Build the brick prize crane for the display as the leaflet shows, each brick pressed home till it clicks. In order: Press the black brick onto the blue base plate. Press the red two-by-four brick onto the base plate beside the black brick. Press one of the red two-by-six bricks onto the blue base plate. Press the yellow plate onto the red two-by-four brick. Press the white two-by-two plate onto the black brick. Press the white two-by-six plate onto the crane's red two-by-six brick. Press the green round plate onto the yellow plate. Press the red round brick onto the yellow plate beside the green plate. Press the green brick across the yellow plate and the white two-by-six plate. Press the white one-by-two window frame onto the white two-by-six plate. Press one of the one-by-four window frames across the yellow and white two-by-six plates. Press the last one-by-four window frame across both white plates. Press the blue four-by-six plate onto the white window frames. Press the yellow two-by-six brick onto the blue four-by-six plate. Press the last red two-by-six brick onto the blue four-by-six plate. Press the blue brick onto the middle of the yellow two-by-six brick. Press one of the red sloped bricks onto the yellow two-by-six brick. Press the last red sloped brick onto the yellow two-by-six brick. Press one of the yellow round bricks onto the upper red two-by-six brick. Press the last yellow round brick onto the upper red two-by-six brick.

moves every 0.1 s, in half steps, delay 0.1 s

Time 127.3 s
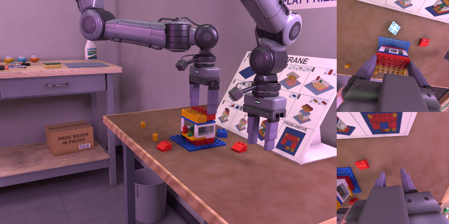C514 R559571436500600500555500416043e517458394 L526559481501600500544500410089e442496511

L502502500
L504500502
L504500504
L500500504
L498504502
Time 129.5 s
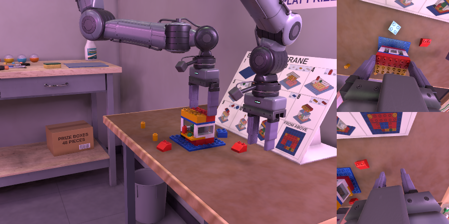C514 R559571436500600500555500416043e517458394 L526559481500600500544500410094e442496510

L535472523500524500460
L563496539500542500460
L567526541500544500500
L557552535500540500500
L541564525500530500460
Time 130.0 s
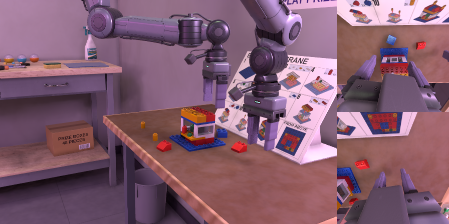C514 R559571436500600500555500416043e517458394 L537556488500600500520500402083e450493511

L528562517500520498500
L518548512500512498500
L510530508500508500500
L506514504
hold
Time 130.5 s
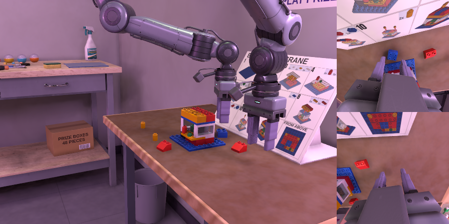C514 R559571436500600500555500416043e517458394 L544570492500600500502500400043e459489509

hold
hold
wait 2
L498522500
L496544502
L496546500
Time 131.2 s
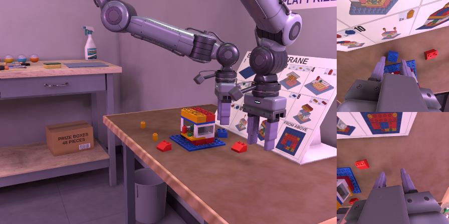C514 R559571436500600500555500416043e517458394 L544573492500600500501500400043e460489509

L500534500
L502520500
L500508500
hold
L500500500500500500480
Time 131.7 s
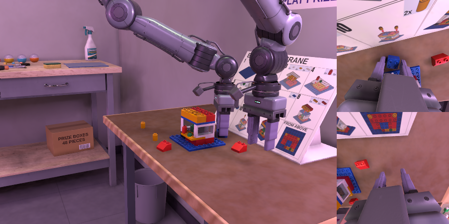C514 R559571436500600500555500416043e517458394 L544581493500600500501500400043e464487508

hold
L500500500
hold
hold
hold
hold
